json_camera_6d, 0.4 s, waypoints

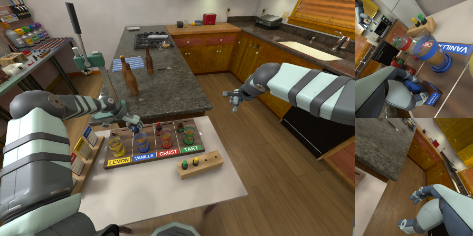R 258 -53 599, 0 70 71, 22 -70 68, 46, tips 12 10 104, 20 68 106, 6 68 106, -9 34 55. L -226 65 717, 1 70 72, -100 2 -1, 20, tips 21 -23 104, 19 -58 106, 4 -54 105, -8 -36 47. Base. Camera 641, 0 -70 -71
{"right": {"position": [0.258, -0.053, 0.599], "rotation": [-0.976, -0.156, 0.148, 0.216, -0.697, 0.684], "gripper": 0.046, "thumb": [0.012, 0.010, 0.104], "index": [0.020, 0.068, 0.106], "middle": [0.006, 0.068, 0.106], "ring": [-0.009, 0.034, 0.055]}, "left": {"position": [-0.226, 0.065, 0.717], "rotation": [0.017, 0.716, -0.697, -1.000, 0.016, -0.007], "gripper": 0.020, "thumb": [0.021, -0.023, 0.104], "index": [0.019, -0.058, 0.106], "middle": [0.004, -0.054, 0.105], "ring": [-0.008, -0.036, 0.047]}, "base": [0.000, 0.000, 0.000]}

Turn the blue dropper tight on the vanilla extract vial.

{"right": {"position": [0.258, -0.052, 0.597], "rotation": [-0.976, -0.157, 0.148, 0.216, -0.698, 0.683], "gripper": 0.046, "thumb": [0.012, 0.010, 0.104], "index": [0.020, 0.069, 0.106], "middle": [0.006, 0.068, 0.106], "ring": [-0.009, 0.034, 0.055]}, "left": {"position": [-0.226, 0.067, 0.715], "rotation": [-0.475, 0.628, -0.617, -0.880, -0.338, 0.334], "gripper": 0.004, "thumb": [0.019, -0.025, 0.104], "index": [0.019, -0.056, 0.105], "middle": [0.005, -0.054, 0.105], "ring": [-0.008, -0.036, 0.047]}, "base": [0.000, 0.000, 0.000]}
